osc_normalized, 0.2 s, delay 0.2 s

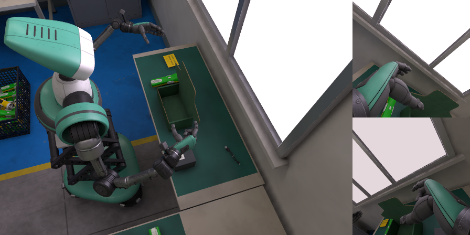R 439 -298 347, 26 93 -25, 96 -23 14, 55, tips 15 -2 125, 15 93 125, 6 43 74, -10 40 66, -22 39 60. L 490 279 321, 39 -90 -19, -92 -40 -2, 95, tips 15 8 124, 21 -101 125, 4 -102 125, -12 -102 122, -28 -101 104. Base. Camera 180 -801 1323, 21 48 -85, 94 -34 4

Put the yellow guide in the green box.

[0.137, -0.032, -0.145, -0.202, 0.006, 0.017, 0.36, 0.001, 0.056, -0.075, 0.007, -0.051, -0.052, 0.000, 0.000, 0.000, 0.000, 0.000, 0.000, 0.000, 0.000, 0.000, 0.070, 0.036, -0.148, 0.223, 0.061, -0.017, -0.92, 0.000, 0.000, 0.000, 0.000, 0.000, 0.000, 0.000, 0.000, 0.000, 0.000, 0.000, 0.000, 0.000, 0.000, 0.000, 0.000, 0.000, 0.000]
